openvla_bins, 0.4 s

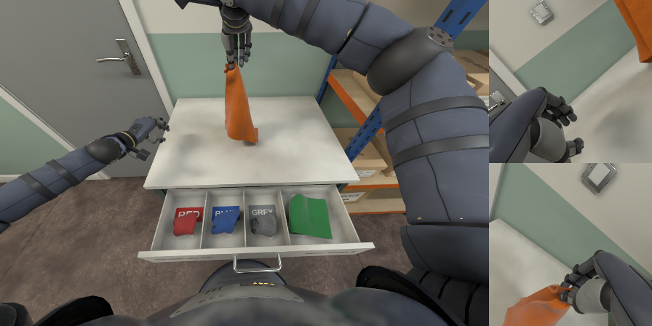R -36 -298 490, 0 51 86, -3 -86 51, 0, tips 17 42 125, 23 56 126, 5 53 126, -12 47 122, -27 49 109. L -316 -114 642, 17 7 98, -24 97 -3, 27, tips 15 -26 125, 21 -67 126, 4 -68 125, -12 -68 121, -27 -70 109. Base. Head -5 52. Camera 1310, 0 -62 -79

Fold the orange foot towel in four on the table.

128 127 127 128 128 128 0 128 128 128 128 128 128 128 128 128 128 128 128 128 128 128 130 125 126 121 134 122 95 128 132 128 128 124 128 128 124 128 128 124 127 128 124 128 128 128 128 128 128
